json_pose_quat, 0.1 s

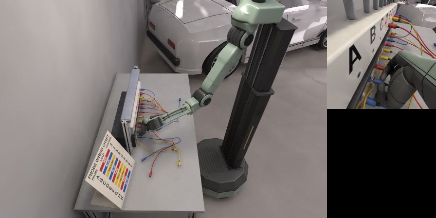R 691 95 863, 46 -1 -89, -19 -98 -9, 0, tips 22 41 129, 25 67 132, 8 54 76, -14 51 67. Base. Camera 651 1068 1977, -9 -72 -68, -99 13 -1
{"arm": {"position": [0.691, 0.095, 0.863], "rotation": [0.021, -0.966, 0.105, -0.236], "gripper": 0.000, "thumb": [0.022, 0.041, 0.129], "index": [0.025, 0.067, 0.132], "middle": [0.008, 0.054, 0.076], "ring": [-0.014, 0.051, 0.067]}, "base": [0.000, 0.000, 0.000]}

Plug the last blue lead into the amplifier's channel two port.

{"arm": {"position": [0.698, 0.095, 0.865], "rotation": [0.022, -0.966, 0.105, -0.237], "thumb": [0.026, 0.061, 0.118], "index": [0.028, 0.049, 0.120], "ring": [-0.014, 0.051, 0.068]}}
